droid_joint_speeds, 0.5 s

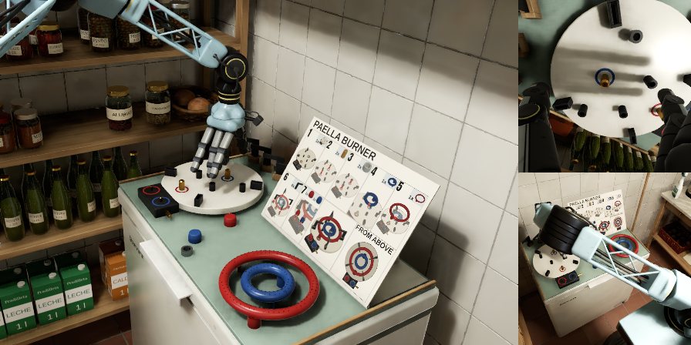R joints -45 67 -46 78 52 57 140, 819 258 957, 0 0 -100, -88 -48 0, 152, tips 0 -91 177, 30 124 158, 0 90 178, -30 125 157. Torso joints 651. Base. Camera 119 -906 1623, 51 73 -46, 83 -55 5

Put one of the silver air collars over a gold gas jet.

[-0.02, -0.11, -0.04, 0.00, -0.11, 0.08, -0.07, 0.14, 0.000, 0.030, -0.002, 0.000, 0.000, 0.000, 0.000, -0.032, -0.002, 0.000, 0.000, 0.000, 0.000, 0.000, 0.000, 0.000]
